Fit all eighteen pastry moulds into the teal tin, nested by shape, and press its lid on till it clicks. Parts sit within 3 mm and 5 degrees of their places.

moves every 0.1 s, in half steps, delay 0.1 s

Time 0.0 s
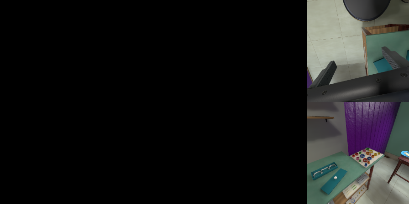C535 R560623375499600500404499472110e532539300

hold
B500499502
B498495507
B496489515
B495484522
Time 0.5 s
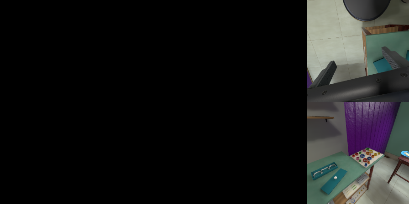C535 R560623375500600500405500470110e533539300

B494479529
B493474536
B491470543
B490466548
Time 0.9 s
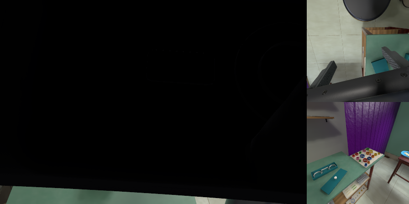C535 R561623378499600500408500461110e540539300

B490461554
B489457560
B488454565
B487451570
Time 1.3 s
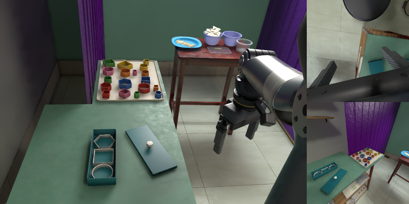C535 R562623382500600500416500446110e554539301

B486449572
B486445577
B486444578
B486442580
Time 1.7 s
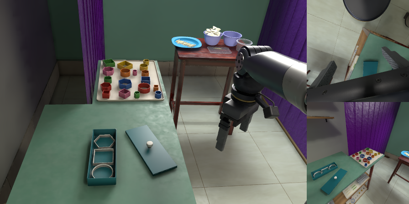C535 R562623387499600500431500428110e572539307

B485441583
B485441583
B486441582
B486442580
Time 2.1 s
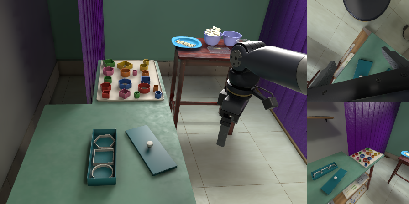C535 R560623393500600500451499413110e590539318

B486443580
B486445577
B486446576
B487448573
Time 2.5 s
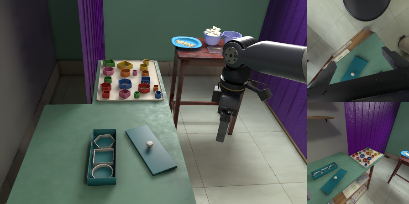C535 R557623399500600500473500404110e604539333

B488452568
B488454564
B488458559
B489463552
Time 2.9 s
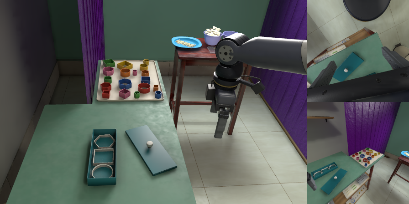C535 R554623403500600499494499400110e614539349

B491467546
B492471540
B493475535
B494481527
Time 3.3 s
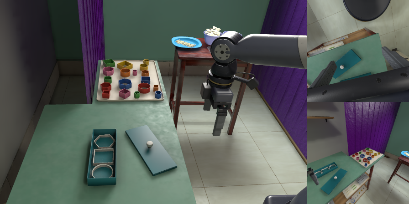C535 R551623405500600499508499400110e618539361

B496486520
B498492512
B499497505
hold
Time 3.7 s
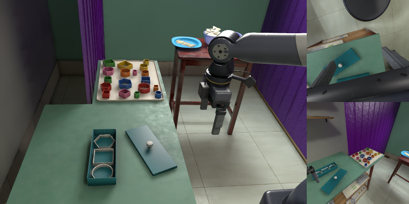C535 R550623406500600499513499401110e619539366

hold
hold
hold
B500497500
B500491500
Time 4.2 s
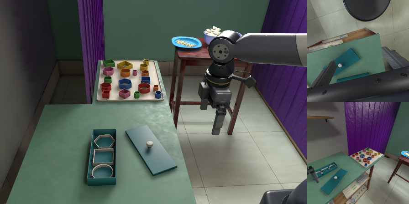C535 R550623406500600499513499401110e619539366

B501485500
B501478500
B502472500
B502466500
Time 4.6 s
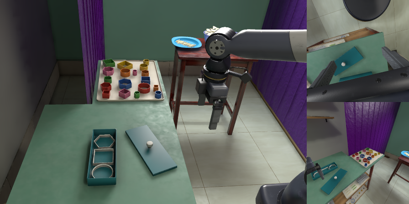C535 R548623413500600500513500401110e618539372

B502461500
B502455500
B502450500
B503446500
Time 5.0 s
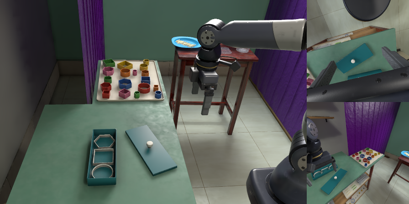C535 R545623431500600500513500401110e615539389

B503442501
B503438501
B503435500
R500500502 B503432500
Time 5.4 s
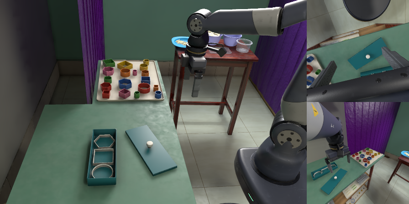C535 R541623457500600500513500401110e611539414

B503430500
B504430500
B504429500
B503429500
